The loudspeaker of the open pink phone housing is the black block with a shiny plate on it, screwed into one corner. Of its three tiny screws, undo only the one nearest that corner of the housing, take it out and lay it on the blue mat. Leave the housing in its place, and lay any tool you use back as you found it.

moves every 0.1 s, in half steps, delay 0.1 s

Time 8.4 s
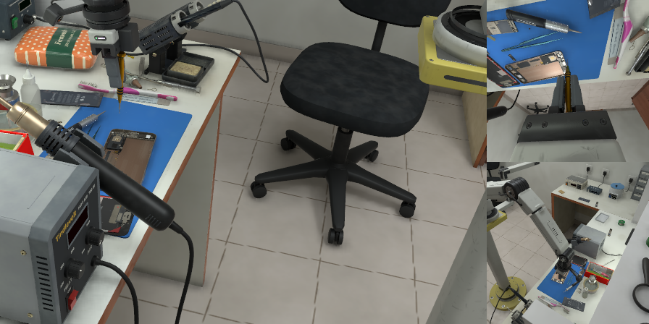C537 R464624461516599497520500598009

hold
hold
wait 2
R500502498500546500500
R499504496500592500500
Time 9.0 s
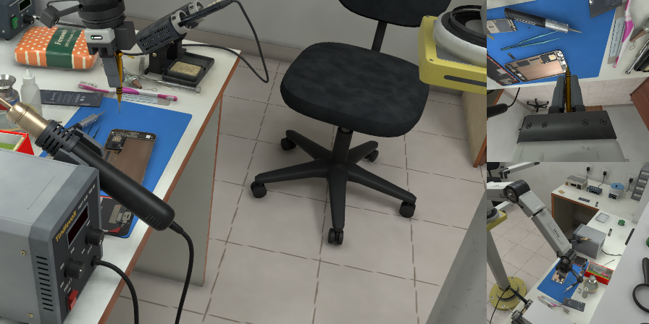C537 R464624462517598496523500597009

R499504494500612500500
R499502494500612500500
R501502494498612500500
R499504494498614500500
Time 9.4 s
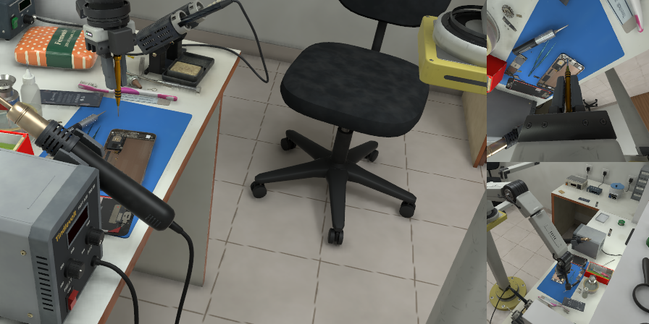C537 R464625460509598484587500550009

R500504492500614500500
R500504492500612500500
R502502492500606500500
R502502492500602500500
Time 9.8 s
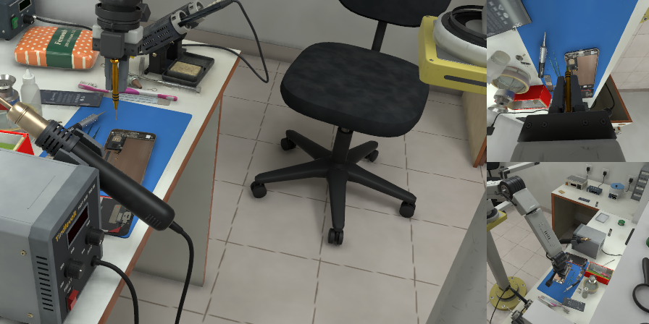C537 R464626459494598482595500470009

R500502492500594500500
R500504492500584500500
R500502492500578500500
R500502492500572500500
